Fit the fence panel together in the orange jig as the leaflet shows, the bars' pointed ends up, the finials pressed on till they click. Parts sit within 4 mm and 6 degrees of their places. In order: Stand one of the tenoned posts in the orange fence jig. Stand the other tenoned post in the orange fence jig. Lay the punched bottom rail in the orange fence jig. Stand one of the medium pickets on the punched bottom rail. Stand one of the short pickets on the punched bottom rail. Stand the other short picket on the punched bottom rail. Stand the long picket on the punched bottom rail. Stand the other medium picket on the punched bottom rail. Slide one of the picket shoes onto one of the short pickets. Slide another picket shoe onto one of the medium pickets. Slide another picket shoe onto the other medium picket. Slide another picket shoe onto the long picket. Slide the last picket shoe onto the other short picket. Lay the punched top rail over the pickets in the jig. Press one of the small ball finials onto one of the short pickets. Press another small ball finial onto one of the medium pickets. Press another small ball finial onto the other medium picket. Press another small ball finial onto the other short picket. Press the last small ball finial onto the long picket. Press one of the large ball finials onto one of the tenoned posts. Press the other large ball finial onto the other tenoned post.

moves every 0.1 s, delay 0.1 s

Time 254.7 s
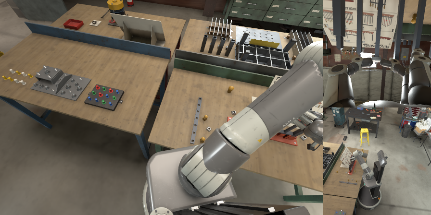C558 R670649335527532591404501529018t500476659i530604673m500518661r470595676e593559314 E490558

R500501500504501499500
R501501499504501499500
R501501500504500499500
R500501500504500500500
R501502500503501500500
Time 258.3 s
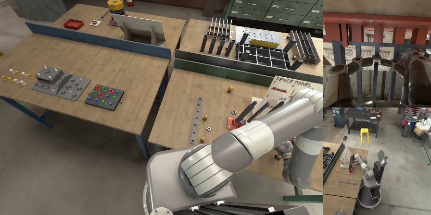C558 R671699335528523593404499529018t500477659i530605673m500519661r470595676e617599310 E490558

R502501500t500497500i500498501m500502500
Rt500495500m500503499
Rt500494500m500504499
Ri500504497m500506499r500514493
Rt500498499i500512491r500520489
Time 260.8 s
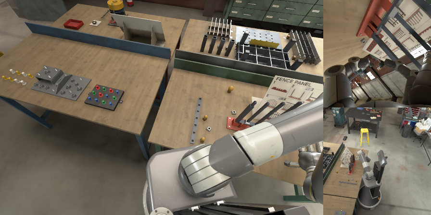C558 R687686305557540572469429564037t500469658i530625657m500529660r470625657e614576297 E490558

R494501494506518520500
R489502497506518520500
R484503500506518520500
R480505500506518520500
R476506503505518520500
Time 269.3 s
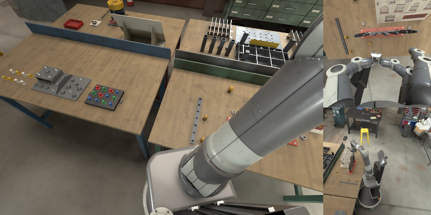C558 R647612332500600504592502462019t500475658i530594676m500518660r470601674e556526287 E490558

R525543515496493496500
R516540511498495496500
R509530505
R503520502
R500511501500500499500
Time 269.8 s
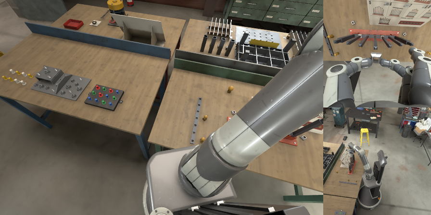C558 R658631337504600499596495471019t500475658i530594676m500518660r470601674e569533297 E490558

hold
hold
hold
R501504503501500504500
R502509506502500508500
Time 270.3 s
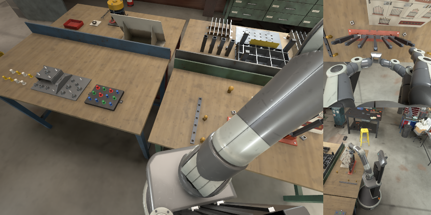C558 R658633338504600499596496471019t500475658i530594676m500518660r470601674e569534298 E490558

R503514506503499510500
R502517505503499509500
R501520503503500505500
R500521501505500501500
R499514498512500497500
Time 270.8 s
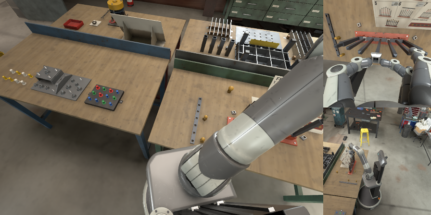C558 R658642341491599504595510472019t500475658i530594676m500518660r470601674e579540301 E490558

R499505497520500494500
R499499496525500492500
R499499496527500492500
R499499497527501492500
R499500496527501492500
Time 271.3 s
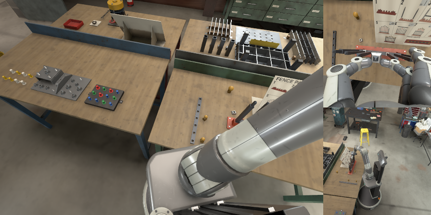C558 R658645340501591542597510477019t500475658i530594676m500518660r470601674e576534288 E490558

R499501496527500492500
R499501496527500492500
R500502497527501492500
R500502498527501493500
R500502498528500492500t500516490m500478487e531519482
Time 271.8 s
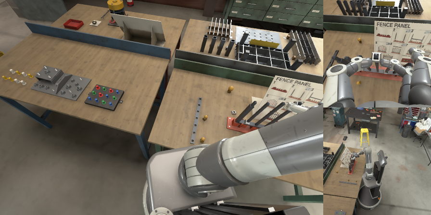C558 R658645340513559580598506480019t500475658i530594676m500518660r470601674e579534272 E490558

R500503498528500492500e536525489
R500503499527500492500e539530493
R500502501525500493500e538532495
R501501503513499496500e521518504
R502498504500498500500
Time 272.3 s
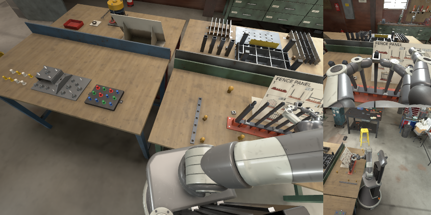C558 R658646339520516597598502479019t500475658i530594676m500518660r470603673e597547267 E490558

R500489505493498502500e484486519
R500481504492498502500e476480523
R498475504494498501500
R493474502496500502500
R480485502498503504500
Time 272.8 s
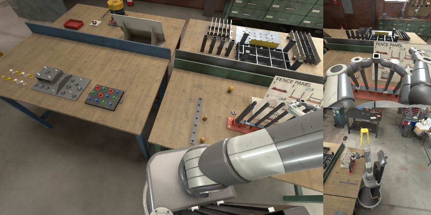C558 R657638340518527594598503480019t500475658i530594676m500518660r470602674e588540274 E490558

R467498505500506505500
R470504507501506504500
R481505506501503503500
R491504504
R497501502500500500500
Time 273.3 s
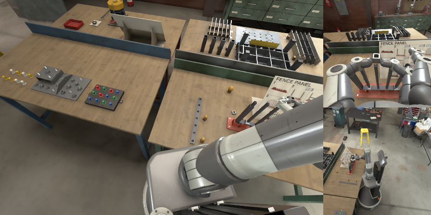C558 R645637342524529593595510472019t500475658i530594676m500518660r470602674e577533276 E490558

hold
hold
R501508501498499499500
R501517502496498498500
R500520502497498498500
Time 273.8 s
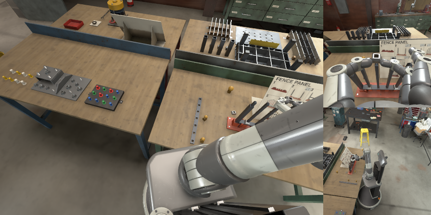C558 R645640343524530592596508473019t500475658i530594676m500518660r470602674e578533277 E490558

R499519501498498498500
R498517501
R496516501
R497518501
R499521500
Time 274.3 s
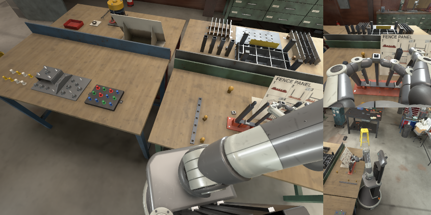C558 R644650344522532592597505475019t500475658i530594676m500518660r470602674e585538278 E490558

R501525499
R501530499
R501536500
R502542499e532532499
R502547499e534537498
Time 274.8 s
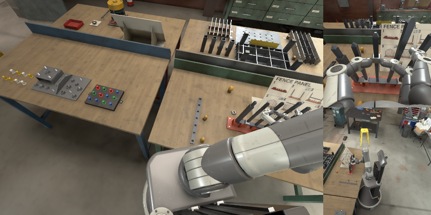C558 R644667344522532592597505475019t500475658i530594676m500518660r470602674e598548280 E490558

R501548499
R500544500
R499536500
R500526500m500478488
R500518500
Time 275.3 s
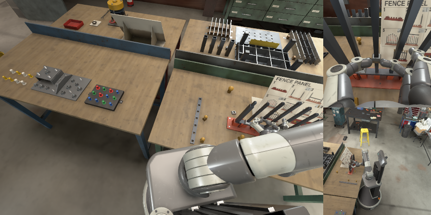C558 R644690343522532592597506475019t500475658i530594676m500518660r470602674e614569280 E490558

R500509500
hold
R500500501
hold
R500500501500500500500
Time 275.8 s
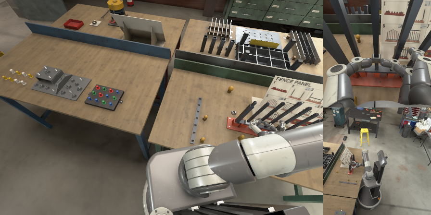C558 R645693343523532592596505474019t500476657i530593677m500518661r470602674e616573280 E490558

Rt500509495m500487494r500502499
R500501500t500501500i500501500m500498500r500501500
Rt500499500i500499500m500501500
R500502500t500497500i500499500m500503500r500498501
Rt500496500i500500499m500505500r500502499
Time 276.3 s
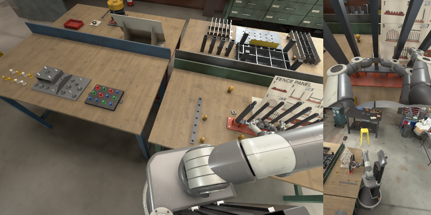C558 R645693343523532592596505474019t500475658i530593677m500518661r470602674e616573280 E490558

Rt500494500i500508496m500508500r500505497
Rt500498500i500520490r500512492
Ri500517491m500504499r500517487
Ri500527483m500501499r500513490
R502498495t500498500i500523486m500503499r500511490
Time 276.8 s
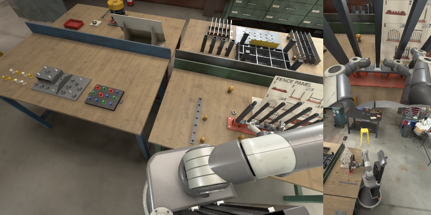C558 R644694344522532592597505475031t500471657i530598674m500526660r470614666e617573280 E490558

R500493487i500525483m500503500r500509492
R498486476i500526482r500509492
R493477467500501500500i500529478r500509492
R488466468500500500500i500529477r500505496e481469486
R479454478501498500500i500512489r500504496e471459497
